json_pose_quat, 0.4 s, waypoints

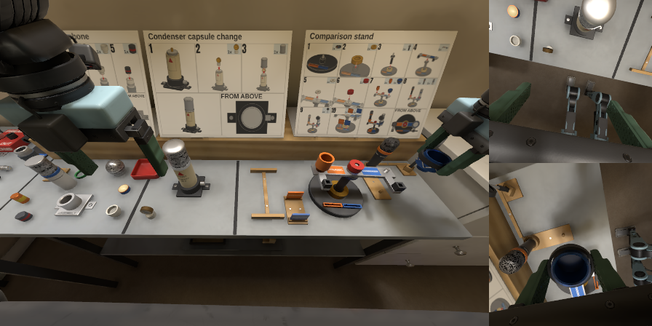R 480 -434 187, 0 0 -100, -100 4 0, 57. L 383 199 262, 0 0 -100, 0 -100 0, 110. Base. Head 1 49. Camera 218 1 464, 66 1 -75, 2 -100 0
{"right": {"position": [0.480, -0.434, 0.187], "rotation": [0.003, -0.692, 0.722, 0.000], "gripper": 0.057}, "left": {"position": [0.383, 0.199, 0.262], "rotation": [0.002, 1.000, 0.000, 0.000], "gripper": 0.110}, "base": [0.000, 0.000, 0.000], "head": [0.018, 0.851]}

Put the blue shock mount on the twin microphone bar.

{"right": {"position": [0.488, -0.403, 0.188], "rotation": [0.003, -0.922, 0.388, 0.000], "gripper": 0.048}, "left": {"position": [0.383, 0.199, 0.261]}, "head": [0.021, 0.850]}
